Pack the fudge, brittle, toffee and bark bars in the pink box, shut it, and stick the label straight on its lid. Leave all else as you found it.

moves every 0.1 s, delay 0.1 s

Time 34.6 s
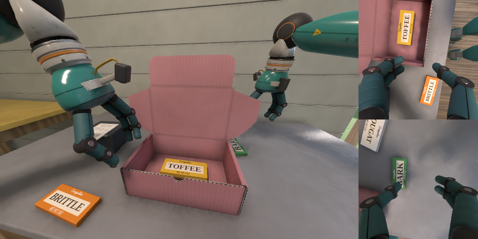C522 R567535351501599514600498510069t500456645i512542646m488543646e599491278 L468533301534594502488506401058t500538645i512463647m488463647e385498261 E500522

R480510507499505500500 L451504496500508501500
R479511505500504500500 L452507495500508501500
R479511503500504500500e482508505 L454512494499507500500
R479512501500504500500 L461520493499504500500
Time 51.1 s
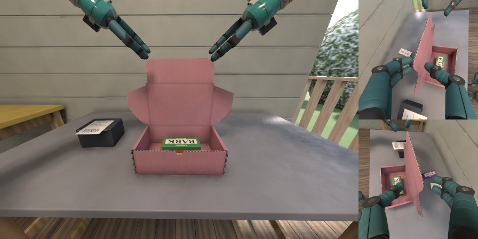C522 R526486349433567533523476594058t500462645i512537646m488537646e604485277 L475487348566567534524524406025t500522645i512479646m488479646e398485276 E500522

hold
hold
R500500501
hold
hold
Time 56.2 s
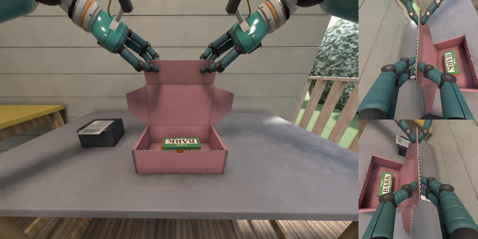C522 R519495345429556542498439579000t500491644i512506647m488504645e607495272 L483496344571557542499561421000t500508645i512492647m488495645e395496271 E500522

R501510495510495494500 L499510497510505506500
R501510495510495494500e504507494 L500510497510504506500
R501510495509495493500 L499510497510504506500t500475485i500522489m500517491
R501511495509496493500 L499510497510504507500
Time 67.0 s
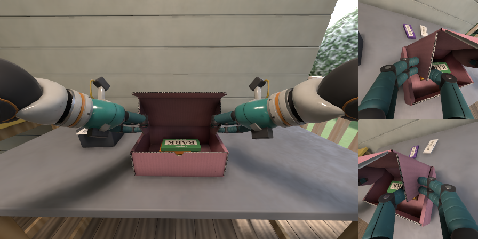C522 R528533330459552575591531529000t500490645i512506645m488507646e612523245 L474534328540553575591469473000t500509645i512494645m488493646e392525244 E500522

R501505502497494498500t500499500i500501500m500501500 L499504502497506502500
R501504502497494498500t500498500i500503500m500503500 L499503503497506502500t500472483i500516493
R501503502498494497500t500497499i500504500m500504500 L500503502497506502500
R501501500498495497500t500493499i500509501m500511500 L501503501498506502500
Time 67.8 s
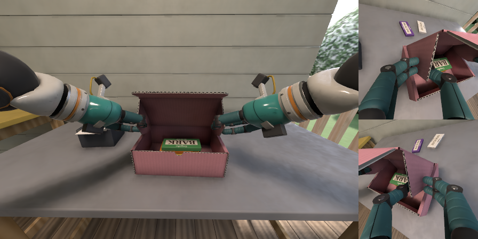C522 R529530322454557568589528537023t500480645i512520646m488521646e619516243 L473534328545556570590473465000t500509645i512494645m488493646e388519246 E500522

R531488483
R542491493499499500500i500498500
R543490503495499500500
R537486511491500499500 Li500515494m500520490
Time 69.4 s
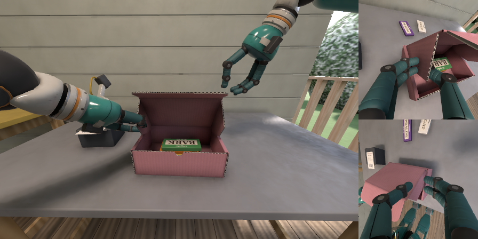C522 R533508345456588517590542514022t500480645i512519647m488519646e600482280 L473534328545557569589473464000t500509645i512494645m488492646e388519246 E500522

R450504507 Lt500472482i500514495m500521489
R450504506
R451505505
R453508503
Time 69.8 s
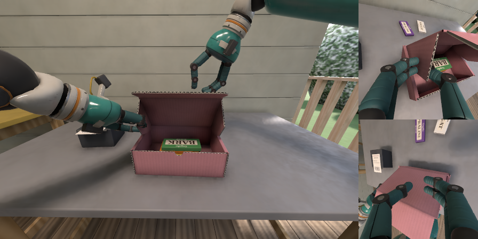C522 R511509348456588517590541514022t500480645i512519647m488519646e584481287 L473534328545557569589473464000t500509645i512494645m488492646e388519246 E500522

R464514495
R476520486
R488520484
R495515487e503515496 L502504501
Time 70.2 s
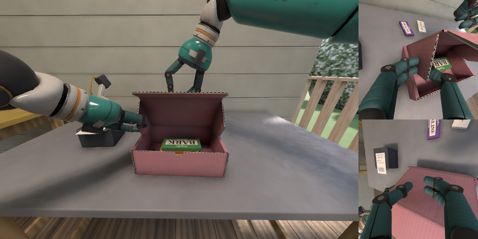C522 R498515345457588517590541514022t500480645i512519647m488519646e579484289 L473534328545557569589473464000t500509645i512494645m488492646e388519246 E500522

R499509493
hold
hold
R502500501499502500500 Lt500478488i500510497m500516492
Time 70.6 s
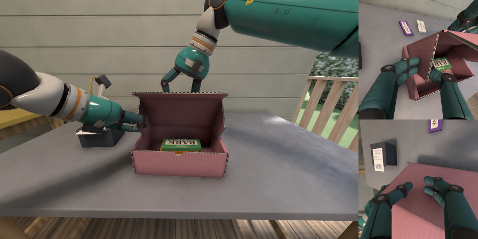C522 R496519342456588518590542515022t500480645i512519647m488519646e579488287 L473534328545557569589473464000t500509645i512494645m488492646e388519246 E500522

R503500502500503500500m500501501 L501504501499502500500t500492497i500504499m500506498
R503500502500502500500 L501504501499503500500t500501500i500499500m500499500
L500504501498503500500t500502500i500498500m500498500
R500500501 Lt500503499i500496500m500497500
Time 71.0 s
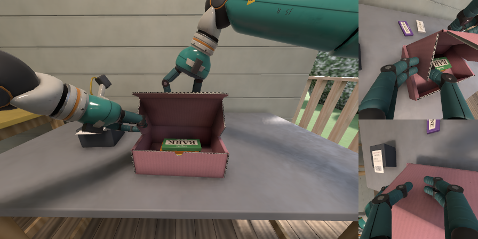C522 R497519342457588519590542512022t500480645i512519647m488519647e580488287 L473534328546557569589473463000t500510646i512493645m488492647e387519246 E500522

L500502498499502500500t500503499i500496500m500496500
Rm500499500 L500494486t500509500i500489501m500490500
L498488473t500507500i500488501m500490499
L489485471t500505500i500493501m500493500
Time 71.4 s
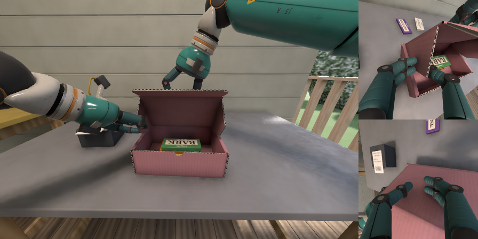C522 R497519342457588518590542512022t500480645i512519647m488519647e580487287 L473533324548557566588472461015t500517645i512485646m488484646e385517243 E500522

Rm500499499 L478486476m500498500
L464489486i500501500
L455489495499501501500
L459481500494501501500
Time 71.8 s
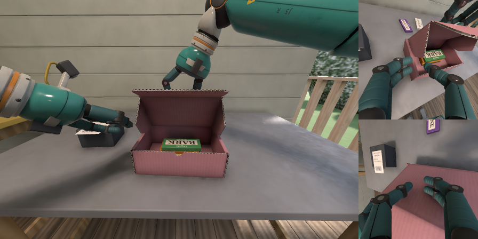C522 R497519342457588519590542512022t500480645i512519647m488519646e580487287 L461527315548558566588472461022t500520645i512481646m488480646e372506232 E500522

L470472501489501501500
L486466502485502502500
L500463502482502502500
L507462501481502502500
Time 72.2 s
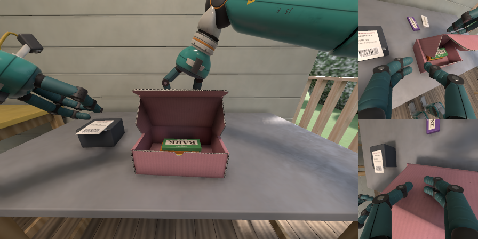C522 R497519342457588519590542512022t500480645i512519647m488519646e580487287 L450517316547567557588469464022t500520645i512481646m488480646e367490235 E500522

L510463500481502502500
Rm500500501 L521467498482502502500
L533473497485502502500
Rm500500501 L544486497491501501500
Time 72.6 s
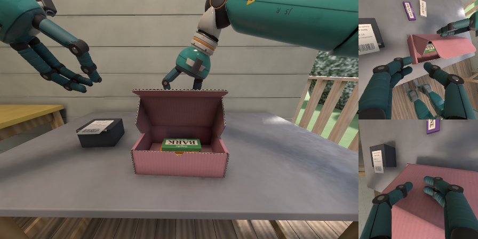C522 R497519342457588519590542512022t500480645i512519647m488519646e580487287 L458500315547582532588461472022t500520645i512481646m488480646e377479258 E500522

L551498496
Rm500501500 L553503495
L552503495
L553504495
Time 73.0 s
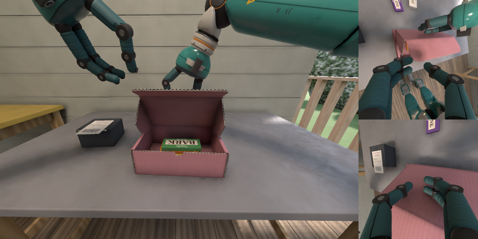C522 R497519342457588518590542512022t500480645i512519647m488518647e580487287 L479498313546585527588461473022t500520645i512481646m488480646e392480273 E500522

L552505495
Rm500501500 L546508496
Rm500502500 L537511497
L522508498
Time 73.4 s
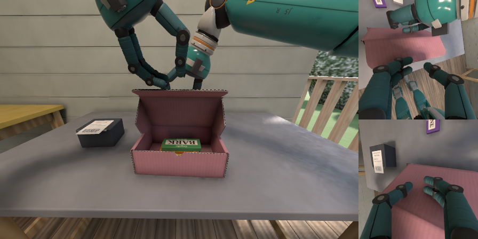C522 R497519342457588518590542512022t500480645i512519647m488518646e580487287 L501501311546585527588461473022t500520645i512481646m488480646e408481283 E500522

Rm500502501
L500500500
hold
hold
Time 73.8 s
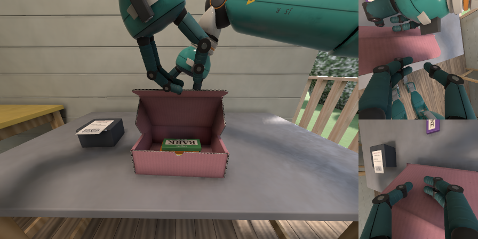C522 R497519342457588519590542512022t500480645i512519647m488519647e580487287 L504503311546584527588461473022t500520645i512481646m488480646e409482283 E500522

R500501498500501500500 L500503500498501500500
R500501497 L499506499497502501500
R500501497 L499513496500500500500
R500501497501501500500 L500520492504498499500
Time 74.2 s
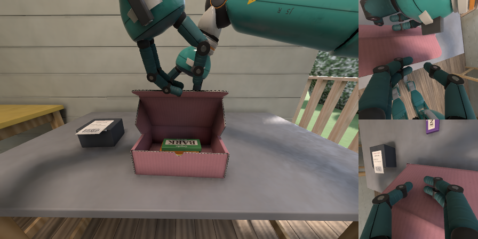C522 R497519341457588519590542511022t500480645i512519647m488519647e580488287 L504505311546585525588461473022t500520645i512482646m488480646e409483283 E500522

R500502497m500502500 L500525492506497498500i500499501
R500502497 L500526494507497498500
R500503496501500501500 L500526497507497498500i500498501
R500504496 L501526500507497497500i500497501
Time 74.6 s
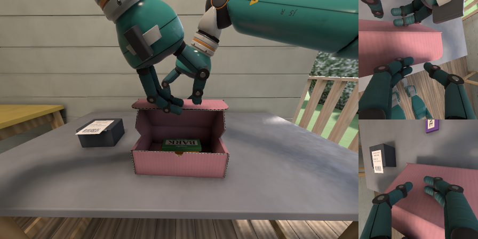C522 R497519340457588520590542511023t500480645i512519647m488520647e582489286 L504515308547581535588461473021t500520645i512483646m488480646e406491279 E500522

R500504495501501500500m500499500 L501524502507497497500
R500504495501501500500 L501522504506497498500i500495502
R500505494501500500500 L501521506506497498500
R500506494501501500500 L501520507507497498500i500494502
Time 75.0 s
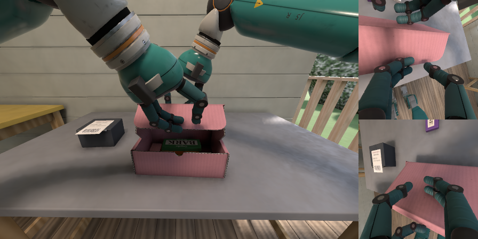C522 R497521338457587523590542511023t500480645i512519647m488520647e584490285 L504525308548576544588460473021t500520645i512484645m488480646e404500275 E500522

R499507493502501500500 L500519506507497498500i500493502
R499508492 L500517506506497498500
R499508492501501500500 L500515506505497498500i500493502
R499508492501501500500 L499512506505498499500i500492503
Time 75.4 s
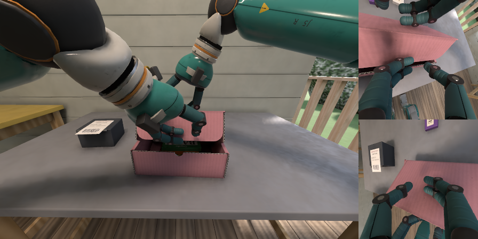C522 R497523336457586526590542511022t500480645i512519647m488519646e585492284 L505533310548570553588460473021t500520645i512483646m488480646e404507271 E500522

R499509493501501501500 L499510503504498499500
R499508493 L499508501
R499508494501500500500m500501501 L499507500
R499508495501500500500 L499506500501500500500
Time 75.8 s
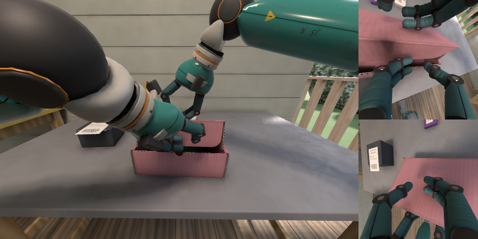C522 R497526334457585528590542511022t500480645i512519647m488518646e587495283 L505537310548567557588460473022t500520645i512480647m488480646e403511268 E500522

R499508495501501500500m500502501 L499505499
R499507496 L499504499
R499506497 L499502500i500497500
Rm500503501 Li500498500
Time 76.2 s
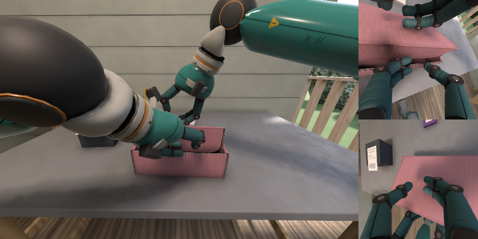C522 R497528332457585531590542511022t500480645i512519647m488518646e588496282 L505539309548567557587460473024t500520645i512478648m488480646e403512267 E500522

Li500499499
Li500500499
Rm500504502 L498498500t500505500i500495499m500496500
R499505497500501500500 L491492490t500507500i500492500m500494500
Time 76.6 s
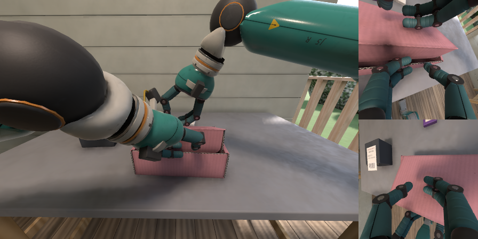C522 R497528332457585531590542511022t500480645i512519647m488518646e588496282 L505540309548567557587460473024t500520645i512478647m488480646e403513267 E500522

R499507495 L482485481
R500509495501501501500 L469482488
R500510495502501501500m500504501 L460482502500499500500i500501500
R500511495502501500500 L455485511497497497500
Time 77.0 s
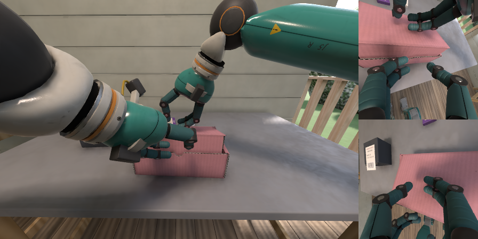C522 R497531331457584532590542510022t500480645i512519647m488519647e589499281 L495533304548566557588460473037t500527645i512471647m488475646e391506262 E500522

R500512495502501500500 L454488513495494493500i500503500e457471471
R500513496502501500500 L458492511494491490500e463476468
R500512497502501500500 L464496507493489488500e471483468
R500510498 L470498504492488487500
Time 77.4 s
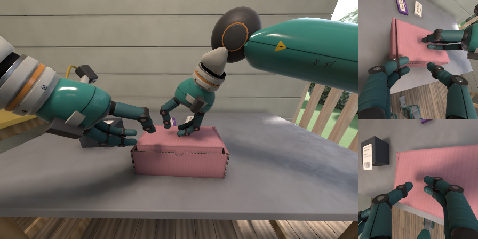C522 R497535329457583536590542511022t500480645i512519647m488519647e590502279 L476529308549565558584448486036t500527645i512474647m488475646e375496248 E500522

R500509499501501500500 L473499502492488487500
R500507500 L474499500492489487500
R500506500501501500500m500504500 L475499500492489487500
L476499503492489488500
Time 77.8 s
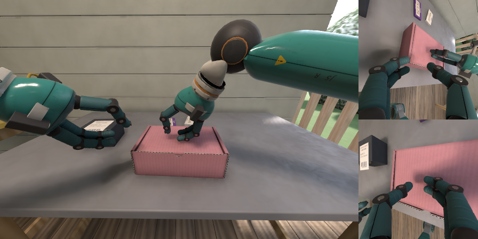C522 R497538329457582538590542510022t500480645i512519647m488519647e590503278 L464528309552562559573432508035t500527645i512474647m488475646e368492236 E500522

R500502500m500504501 L476500506492489488500
R501488500m500505502 L476501508493488487500
R505473501500499498500 L476501509493488487500e493488485
R515469507501499493500m500500501 L476501509492489488500e493486487
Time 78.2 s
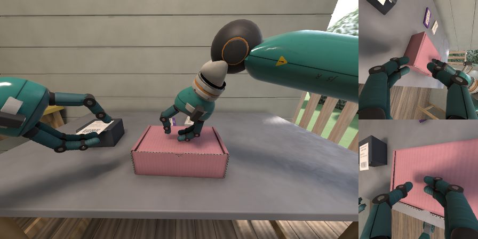C522 R498534329458582538590542510024t500480645i512519647m488522647e591500279 L453528311553559561555422528035t500527645i512474647m488475646e364487228 E500522

R526477511502499488500m500497499 L476501509492489488500e495489488
R532485513502498485500m500497499 L476502510492489487500
R535491513501498483500 L476502510492489487500
R535494514502498483500m500499500 L476501510492489488500
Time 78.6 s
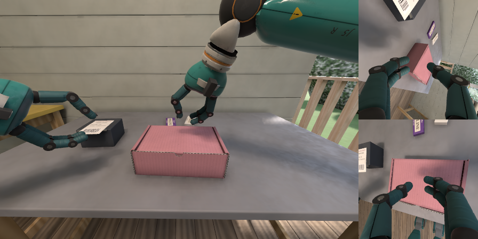C522 R510525333473588540596524514023t500480645i512519647m488520647e593489282 L442529316554556563534418546035t500527645i512474647m488475646e362482223 E500522

R536495515502498483500 L476502510492488488500
R535494514502498484500 L476502510492488487500
R533494513502499485500 L476504511492489488500
R520497508501499490500 L479513515494491490500
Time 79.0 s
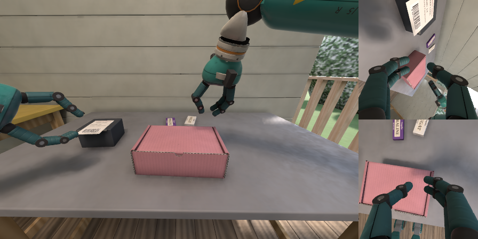C522 R524523339491590542599502516022t500480645i512519647m488519647e595483283 L433529319553554565511419558035t500527645i512474647m488475646e361479221 E500522

R507500503 L483522518495492491500
L490516513e503513506
L497505504
hold
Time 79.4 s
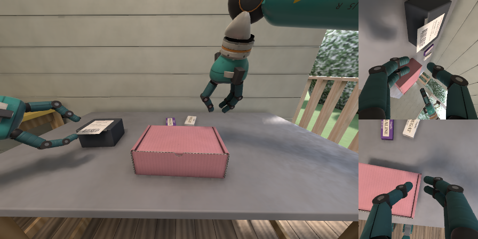C522 R529522341499591542598493517022t500480645i512519647m488519647e596480283 L426535326552553567495423564035t500527645i512474647m488475646e362484223 E500522

L500501499
hold
hold
L498508509
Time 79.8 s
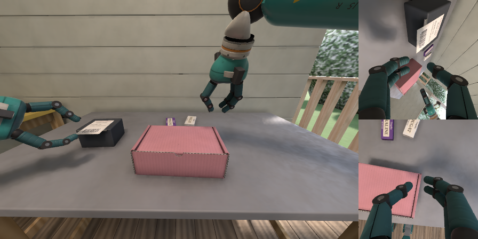C522 R529522341499591543598493517022t500480645i512519647m488519647e596480283 L426536326552553567495423564035t500527645i512474647m488475646e362484223 E500522

L497516518
L497519521500501500500
L497518520
L497512519
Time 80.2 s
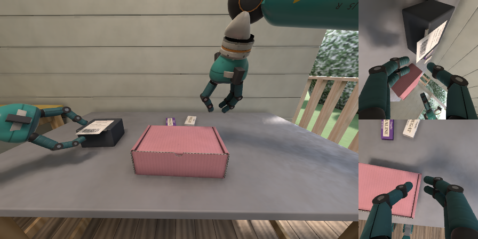C522 R529523341499591542598493517022t500480645i512519647m488519647e596480283 L424543334553553567496423564035t500527645i512474647m488475646e366494228 E500522

L498506517500500500500
L499502511
hold
hold
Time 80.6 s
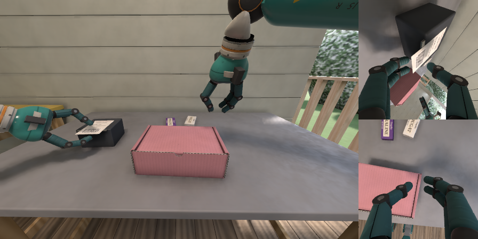C522 R529522341499591543598493517022t500480645i512519647m488519647e596480283 L424545339553553566496423564035t500527645i512474647m488475646e368498231 E500522

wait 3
L499500500t500495500i500505500m500504500
L499500501
Lt500495500i500505500m500504500
Lt500495500i500505500m500504500
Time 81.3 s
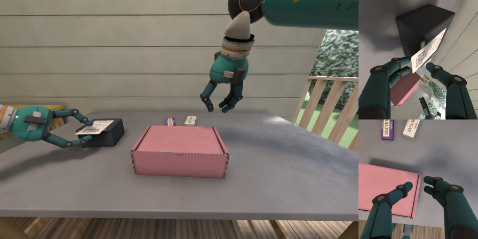C522 R529522341499591543598493517022t500480645i512519647m488519647e596480283 L424545339553553567496423564028t500523645i512478647m488478646e368498232 E500522

Lt500495500i500505500m500504500
Lt500495500i500505500m500504500
Lt500495500i500505500m500504500
Lt500496500i500505500m500504500
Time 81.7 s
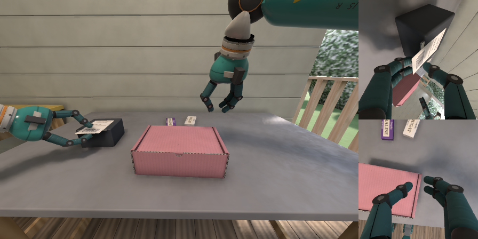C522 R529523341499591542598493517022t500480645i512519647m488519647e596480283 L424545339553553567496423564017t500517645i512483647m488482646e368498232 E500522

Lt500496500i500506500m500504500
Lt500495500i500506500m500504500
Li500506500m500504500
Lt500495500i500506499m500504500
